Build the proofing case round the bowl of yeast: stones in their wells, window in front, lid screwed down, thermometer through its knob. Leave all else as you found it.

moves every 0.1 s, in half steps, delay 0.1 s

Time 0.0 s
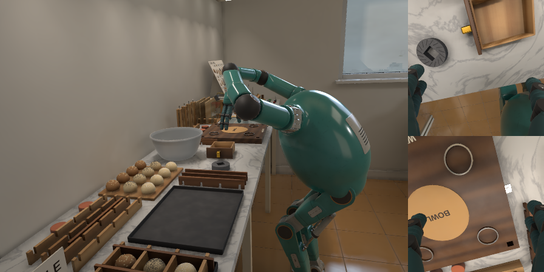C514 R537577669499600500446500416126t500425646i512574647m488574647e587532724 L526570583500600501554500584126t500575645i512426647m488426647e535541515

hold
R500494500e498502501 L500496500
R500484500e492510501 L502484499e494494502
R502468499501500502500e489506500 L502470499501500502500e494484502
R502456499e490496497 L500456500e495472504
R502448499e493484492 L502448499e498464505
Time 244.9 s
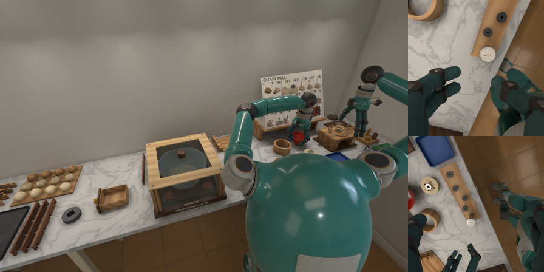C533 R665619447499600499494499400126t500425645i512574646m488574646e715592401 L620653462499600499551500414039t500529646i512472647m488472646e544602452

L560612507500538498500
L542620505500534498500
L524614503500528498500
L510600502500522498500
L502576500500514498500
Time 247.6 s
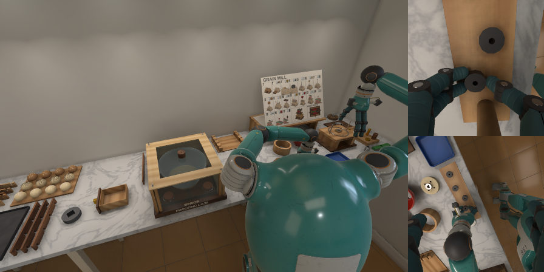C533 R665619448499600499494499400126t500425645i512574646m488574646e715592401 L634700463500600501516501401022t500521645i512483647m488482647e562630447

Lt500493498i500504498m500505498
Lt500487496i500507497m500508497
Lt500490497i500506498m500506498
Lm500507498
Li500507498
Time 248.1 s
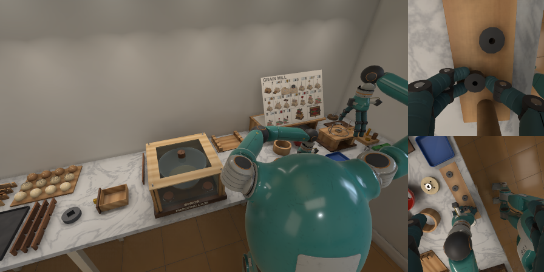C533 R665619448499600499494499400126t500425645i512574646m488574646e715592401 L634700463500600501516501401019t500519645i512484646m488482646e562630447

hold
Lm500508498
L500496500t500491497
L500480500
L500458502t500490496i500508497
L491436512m500508497
R500504502t500505500i500495500m500495500 L480424524
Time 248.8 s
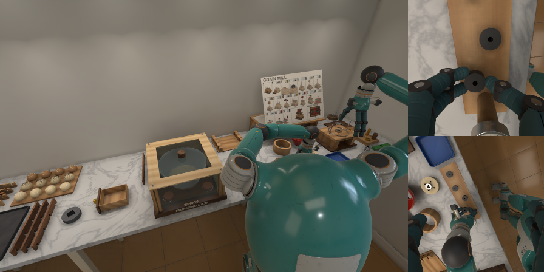C533 R665619448499600499494499400126t500425645i512574646m488574646e715592401 L634694463500600501516501401019t500519645i512484646m488483646e561627448

R495520505500504500500t500513500i500487500m500487500 L461432545m500509497
R490540508500510498500i500488500m500488500 L445450564t500490496
R483564513500516498500t500510500i500488500m500489500 L433462573t500489496i500509497
R478582518500520500500t500507500i500488500m500489500 L425466569
R475592519500522500500t500505500i500488500m500488500 L419466543500500502500
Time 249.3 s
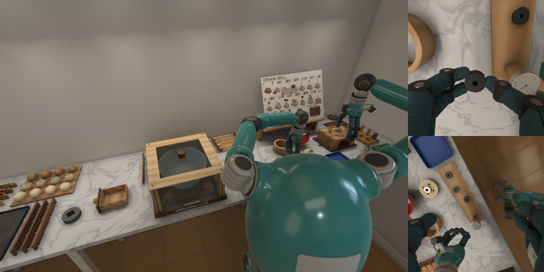C533 R662629450500600500486500401102t500439646i512559647m488559647e715593402 L621679478500600501516501401019t500519645i512484646m488483646e551618452

R475598521502524500500t500505500i500488500m500489500 L411464513m500510497
R473600521502524500500t500506500i500488500m500489500e497518524 L411466478
R473600519500524500500t500507500i500488500m500488500 L417470451
R473600519500524500500t500509500i500488500m500488500 L424476438
R475600521502524500500t500509500i500488500m500488500 L434478438498500500500
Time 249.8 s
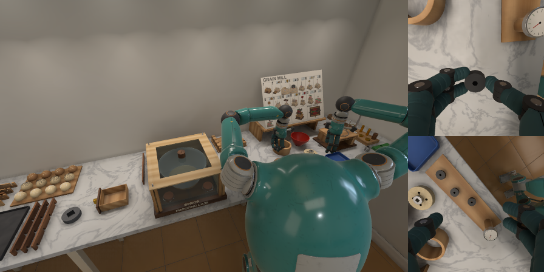C533 R655656455500600499464499407075t500449646i512540647m488542647e715599408 L598670474500600501516501401019t500519645i512484646m488483646e527613456

R475602519502524500500t500509500i500489500m500488500 L450492448
R475600519500524500500t500509500i500495500m500495500 L467502466
R475596519500522500500t500510500i500496500m500495500 L485504484
R478590518502520500500t500512500 L497502495
R485570513502516500500t500503499i500496499m500496499
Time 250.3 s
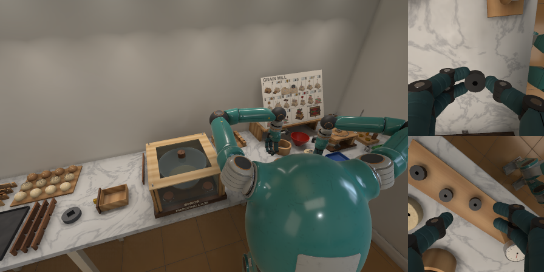C533 R648683460500600499445499417050t500463646i512529647m488530647e711610419 L588669465500600501516501401019t500519645i512484646m488483646e513611455

R490548508502512500500t500512497i500489497m500489497e490518516
R495524503t500503500i500499500m500498500
Rt500511498i500494499m500494499
Rt500499501i500505501m500505501
R500500500
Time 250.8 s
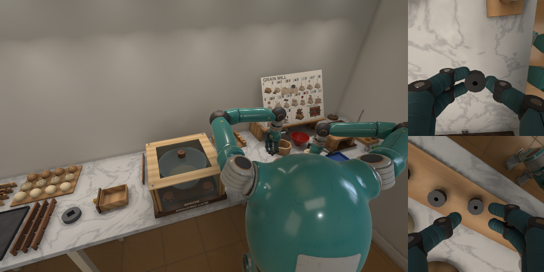C533 R646692462499600500439500421032t500474644i512523645m488523646e709616424 L588669465500600500516500401019t500519645i512484646m488483646e513611455

R500502500t500498501i500504501m500503501 L500500500
R502514500
R502526500498500500500t500499500m500501500
R502530500t500503500i500497500m500497500
R500528502t500501500i500499500m500499500
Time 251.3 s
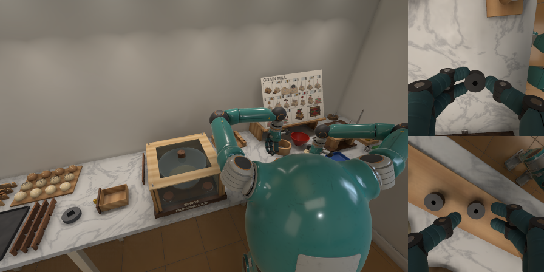C533 R646695462499600499439499421038t500472645i512527646m488527646e709617424 L588669465500600500516500401019t500519645i512484646m488483646e513611455

R500526500t500504499i500497499m500496499
R500522498t500500501i500500501m500501500
R500512500m500501500
Rt500499501i500501501
R500500500
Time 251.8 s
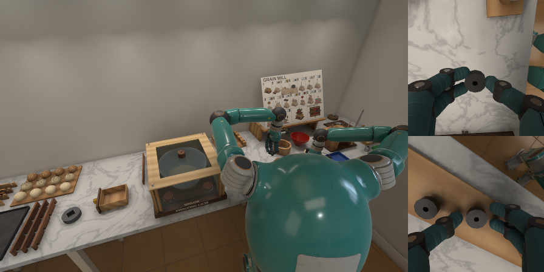C533 R646701462499600500439499421035t500474646i512525647m488525646e708620425 L588669465500600500516500401019t500519645i512484646m488483646e513611455

Rt500505500i500495500m500497501
Rt500506500i500494500m500496501
Ri500494499m500495500
Rt500506500i500494500m500494500
Rt500506500i500494500m500494500
Rt500506500i500495500m500494500
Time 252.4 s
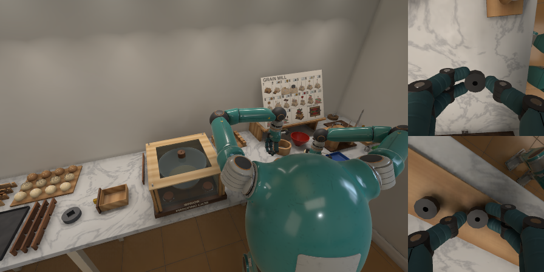C533 R646701462499600500439499421023t500480646i512519647m488521647e708620425 L588669465500600500516500401019t500519645i512484646m488483646e513611455

Rt500504499i500498499m500497499
Rt500508496i500494497m500494497
Rt500513494i500491496m500490496
Rt500514494i500490496
Ri500490497m500489497
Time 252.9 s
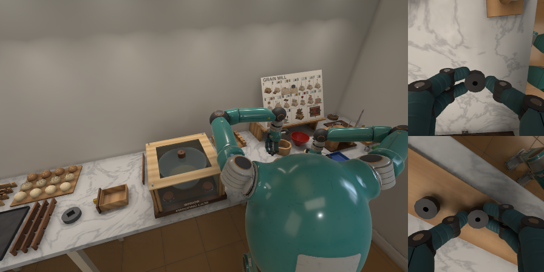C533 R646700462499600500439499421019t500482646i512517646m488519647e708620425 L588669465500600500516500401019t500519645i512484646m488483646e513611455

Rm500489496
hold
hold
L496492499500488500500
L490482500500474500500
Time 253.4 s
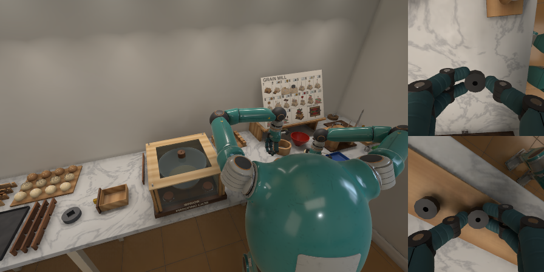C533 R646701462499600500439499421018t500483645i512517646m488519647e708620425 L588669465500600500516500401019t500519645i512484646m488483646e513611455

L476476499500458500500
R500496500 L462476496500444500500
R500480500500498500500 L450478495500434500500
R500458500500494500500 L444478496500428500500
R498430500500482500500 L440478495500426500500
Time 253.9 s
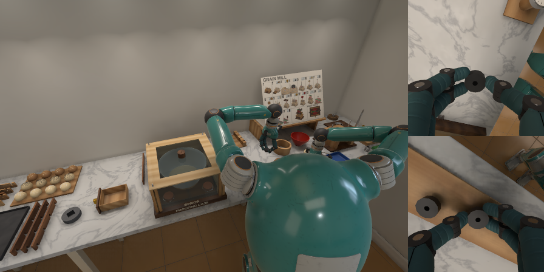C533 R646699462499600500439499420018t500483645i512516646m488519647e709619425 L580663464500600500555500417019t500519645i512484646m488483646e506608453

R492408498500468500500 L438480494500424500500e442474475
R462402494500456500500 L438482494498424500500
R431408487500448500500 L436482494498426502500
R405420483500444500500e449470554 L433484495498426502500
R396432481500446500500e432472565 L435484496500426500500
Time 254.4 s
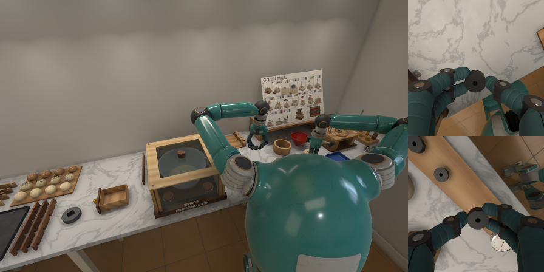C533 R639676460499600500468500405017t500483645i512516646m488519647e706610426 L564658462500600500596500472019t500519645i512484646m488483646e490602446

R390440478500446500500e421476569 L435484496500424500500
R388446477498448500500e413480567 L434484493500424502500
R386448479500448500500e404478563 L434482493500426502500
R384450478500450502500e398476555 L433482495500426500500
R384454476500450502500e391478547 L434486493500426500500
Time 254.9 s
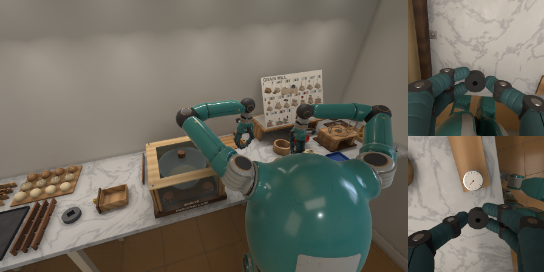C533 R610660454500600501517500401017t500483645i512516646m488519647e684603444 L546653461500600500592500540019t500519645i512484646m488483646e475597434

R384452476500450500500e387476538 L434482493500426500500
R384454476500450502500e383476527 L436482494500426502500
R382456478500450502500e383478519 L436484494500424502500
R384456478500450502500e381478508 L435484496500426500500
R384456476500450500500e380478498 L433486495500426500500
